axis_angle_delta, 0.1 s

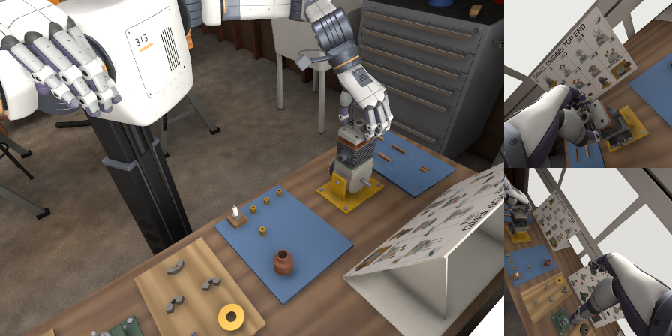R 292 -344 494, 0 0 -100, 100 0 0, 96, tips 15 -12 123, 21 106 124, 4 106 125, -13 107 122, -28 104 102. L 586 69 210, 1 4 -100, -86 50 1, 54, tips 17 -12 125, 22 -80 126, 4 -81 126, -13 -91 122, -28 -93 108. Base. Camera 659 -577 668, -37 65 -67, 91 41 -10

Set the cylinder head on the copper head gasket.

right position: 0.0 0.0 0.0
left position: 0.0 0.0 -1.1; gripper: 3.9; thumb: 0.1 -1.1 -0.1; index: 0.0 0.7 -0.1; middle: 0.0 0.4 -0.1; ring: 0.0 0.0 0.0; little: 0.0 0.0 0.1
base: 0.0 0.0 0.0
